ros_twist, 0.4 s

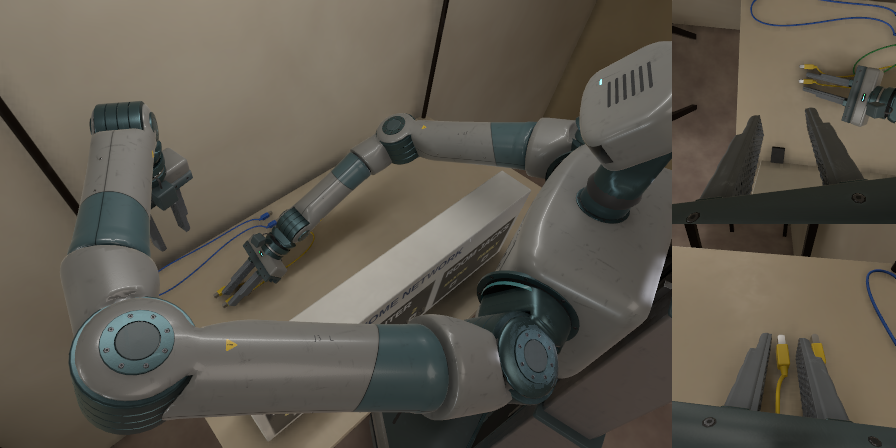R 666 266 29, 28 74 -61, 93 -35 0, 27. L 659 333 374, 10 0 -100, 1 -100 0, 46. Base. Camera 125 532 997, 37 -50 -78, -80 -59 0

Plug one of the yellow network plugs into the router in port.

right_twist: {linear: {x: 0.009, y: 0.000, z: -0.007}, angular: {x: -0.01, y: 0.00, z: 0.17}}
right_gripper: {position: 0.027}
left_twist: {linear: {x: 0.000, y: 0.000, z: 0.000}, angular: {x: 0.00, y: 0.00, z: 0.00}}
left_gripper: {position: 0.046}
cmd_vel: {linear: {x: 0.000, y: 0.000}, angular: {z: 0.000}}
